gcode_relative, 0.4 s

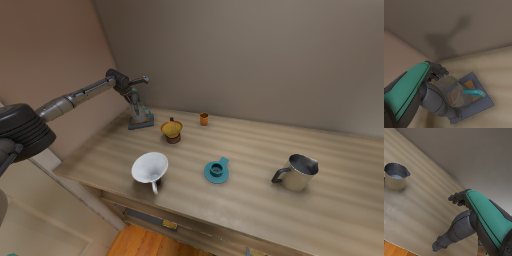R 364 -432 232, 0 0 -100, 100 0 0, 96, tips 15 -12 123, 21 106 124, 4 106 125, -13 107 122, -28 104 102. L 679 483 97, 1 -1 -100, -87 -50 0, 86, tips 15 4 124, 21 -98 126, 4 -97 125, -13 -98 122, -28 -98 106. Base. Head 15 33. Camera 144 24 479, 73 23 -64, 26 -96 -4

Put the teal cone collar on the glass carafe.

T2 G91 G1 X-3.3 Y-6.2 Z31.7 A0.0 B0.0 C0.0 S87.0
